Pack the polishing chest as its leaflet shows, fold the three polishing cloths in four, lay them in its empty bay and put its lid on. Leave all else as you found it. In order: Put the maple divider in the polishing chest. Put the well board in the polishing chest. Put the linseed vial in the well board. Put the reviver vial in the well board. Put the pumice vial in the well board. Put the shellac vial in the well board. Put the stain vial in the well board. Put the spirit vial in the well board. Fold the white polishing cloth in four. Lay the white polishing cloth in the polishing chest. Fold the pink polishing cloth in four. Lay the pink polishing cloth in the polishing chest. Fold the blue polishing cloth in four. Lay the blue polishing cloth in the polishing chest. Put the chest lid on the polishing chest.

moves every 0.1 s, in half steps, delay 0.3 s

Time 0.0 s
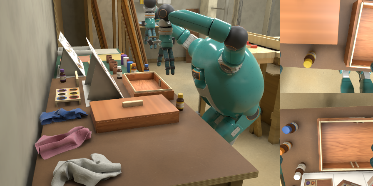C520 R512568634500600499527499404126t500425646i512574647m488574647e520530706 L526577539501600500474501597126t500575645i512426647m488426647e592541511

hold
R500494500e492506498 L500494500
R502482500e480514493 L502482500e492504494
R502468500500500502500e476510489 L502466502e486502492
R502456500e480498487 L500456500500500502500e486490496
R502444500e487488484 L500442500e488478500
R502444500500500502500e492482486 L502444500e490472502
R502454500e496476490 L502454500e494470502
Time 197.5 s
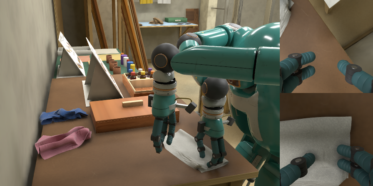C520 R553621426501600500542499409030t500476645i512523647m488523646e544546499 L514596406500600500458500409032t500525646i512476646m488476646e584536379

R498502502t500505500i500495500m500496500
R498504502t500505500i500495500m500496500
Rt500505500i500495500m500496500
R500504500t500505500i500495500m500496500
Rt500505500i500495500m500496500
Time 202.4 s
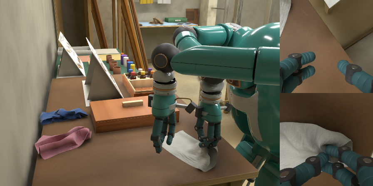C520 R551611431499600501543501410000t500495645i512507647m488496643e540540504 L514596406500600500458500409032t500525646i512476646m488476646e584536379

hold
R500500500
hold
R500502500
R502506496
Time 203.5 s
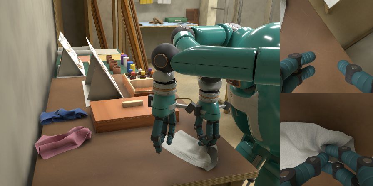C520 R551612431501600500542500409000t500495645i512507647m488496643e540541504 L514596406500600500458500409032t500525646i512476646m488476646e584536379

R506514490
R504506494
R502502498
hold
hold
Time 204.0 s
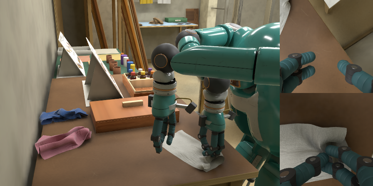C520 R554618427500600500543500410000t500495645i512507647m488496643e544544500 L514596406500600500458500409032t500525646i512476646m488476646e584536379

hold
R502506500t500520487i500481490m500493495
R502512500t500503496i500497497m500508501
R502514500t500483501i500514500m500519503
R500510500t500477501i500521500m500524503
Rt500475502i500522501
Rt500487501i500513501m500517502
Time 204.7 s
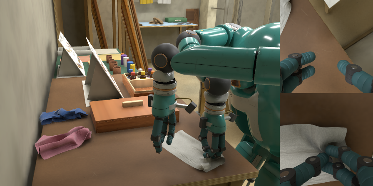C520 R554619427500600500543500410000t500495644i512507646m488499643e544545500 L514596406500600500458500409032t500525646i512476646m488476646e584536379

Ri500505500
hold
R500498500
R500496500
R500496500
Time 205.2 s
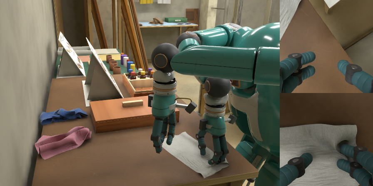C520 R554620427500600500543500410039t500471646i512528647m488525647e544545500 L514596406500600500458500409032t500525646i512476646m488476646e584536379

R502496502
R512492504
R520486505
R518480505
R510474502
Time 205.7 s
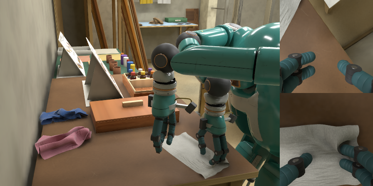C520 R555619427500600500543500410040t500471646i512528647m488527647e543544500 L514596406500600500458500409032t500525646i512476646m488476646e584536379

R504470500
R504470500
R504470502
R504474502
R504484500
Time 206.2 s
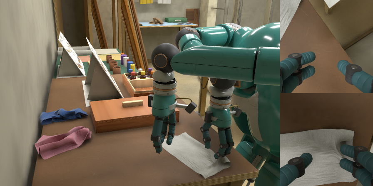C520 R558613428500600500543500410040t500471646i512528647m488527647e543540501 L514596406500600500458500409032t500525646i512476646m488476646e584536379

hold
R500500500
hold
Rt500505500i500496500m500495500 L500500500500502500500t500496500i500504500m500503500
R498500506t500506500i500495500 L500500504500508500500t500496499i500502500m500502500
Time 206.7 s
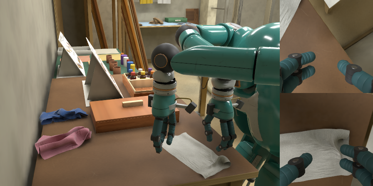C520 R559608429500600500543500410040t500471646i512528647m488527647e543538501 L514596406500600500458500409032t500525646i512476646m488476646e584536379

R498500512498500502500t500506500i500495500m500495500 L500502510500516500500t500489497i500508498m500507498
R495500518496500504500t500505500i500495500m500496500e485486519 L499504518500526498500t500498500i500501500m500501500
R493500522496500504500t500503499i500498499m500498499e483484521 L501504522500532498500t500493498i500506499m500505499
R493498524496498504500t500508498i500495499m500494499 L501504524500536498500t500504501i500499501m500500501
R495498524496498506500t500502500i500499500m500499500 L501504524500536498500t500503501m500500501
R493498524496498506500t500504499i500497500m500497500 L499502524502536498500
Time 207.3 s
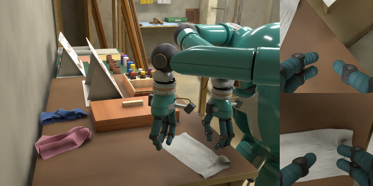C520 R558608431498600498543499410027t500478646i512522647m488521647e540536505 L514596409501600500445501416020t500518644i512481646m488480646e583537380

R495500524496498506500t500497501i500500501m500501501 L499504522502536498500
R495500524496498506500m500501500 L501506522500536498500
R495498524496498504500 L501506524500536498500
R493498524496498504500 L501504524500536498500
R493500524496500504500 L499504522500536498500
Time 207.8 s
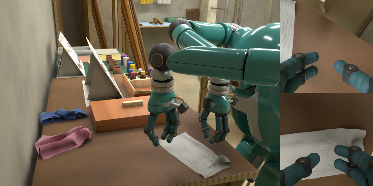C520 R556608438493600494544498410021t500481645i512520646m488519647e535533511 L514597415502600501420502440023t500520645i512481646m488480647e580538382

R491502524496500506500 L499504522500536498500
R493502524496498506500 L501504522502536498500
R493500524496498506500 L501504524502536498500
R493500524496498504500e491486524 L501506524500536498500
R493500524496498504500 L499504524500536498500
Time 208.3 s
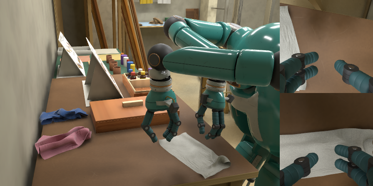C520 R554608444488599489546496411024t500479646i512520647m488520646e532531518 L514599421504600500405504470023t500521645i512481646m488480647e577539385

R491500524496498506500 L499504524500536498500
R493502522494498506500 L501506524500536498500
R493502522 L503506526500536498500
R491500524498500504500 L505506528502536498500
R491502524498500504500 L507508530502536498500
